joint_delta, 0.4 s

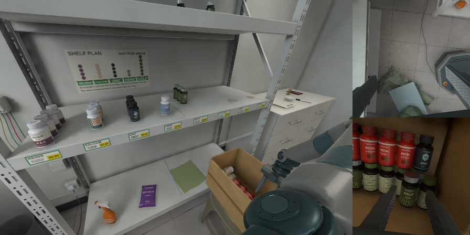R joints 44 108 -108 93 139 -36 -130, 142 -705 396, 7 26 -96, -97 25 0, 55. L joints -19 146 19 48 138 -115 -11, 503 549 1105, 0 0 -100, 0 -100 0, 128. Torso joints 603. Base. Head -40 28. Camera 122 -60 1107, 68 -57 -46, -64 -77 0

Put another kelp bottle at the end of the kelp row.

R484428450492488608534491 B500500500
